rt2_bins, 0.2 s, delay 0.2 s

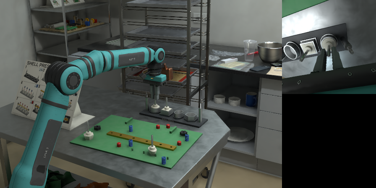R 871 216 95, 0 0 -100, -40 92 0, 15. Camera -188 -1311 799, 50 79 -35, 84 -55 -3

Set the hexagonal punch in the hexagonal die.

0 108 125 151 128 128 128 221
